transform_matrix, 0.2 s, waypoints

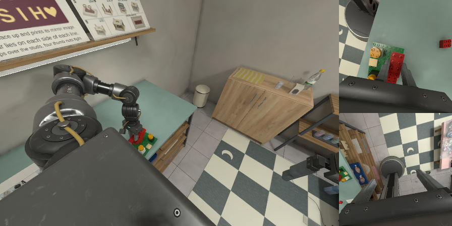R 347 -154 430, 0 0 -100, 0 -100 0, 110. L 250 472 103, -21 -3 -98, -15 99 0, 30. Base. Head 40 47. Camera 111 77 720, 52 43 -74, 64 -77 1
right matrix: 1.000 0.001 0.002 0.347 0.001 -1.000 -0.001 -0.154 0.002 0.001 -1.000 0.430; gripper: 0.110
left matrix: -0.966 -0.149 -0.209 0.250 -0.146 0.989 -0.029 0.472 0.211 0.002 -0.977 0.103; gripper: 0.030
base: 0.000 0.000 0.000
head: 0.698 0.819

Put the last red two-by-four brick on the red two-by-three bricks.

left matrix: -0.967 -0.149 -0.207 0.250 -0.147 0.989 -0.029 0.472 0.209 0.003 -0.978 0.094; gripper: 0.000
